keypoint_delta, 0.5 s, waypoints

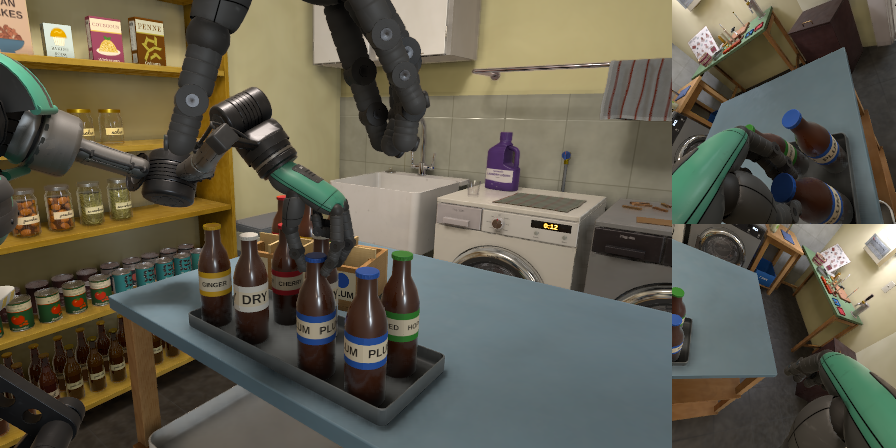R -27 13 261, 0 100 0, 97 0 25, 96, tips 15 -12 123, 21 106 124, 4 106 125, -13 107 122, -28 104 102. L -24 200 570, 1 100 0, -98 1 20, 17, tips 14 -28 124, 24 -60 126, 7 -60 125, -10 -40 63, -21 -39 57. Base. Camera 368, 0 25 97, 100 -1 0

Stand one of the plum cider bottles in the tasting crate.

R500500500 L499476499515499498487499504t502486497i498507498m500505498r500500496l500500496 B500500500
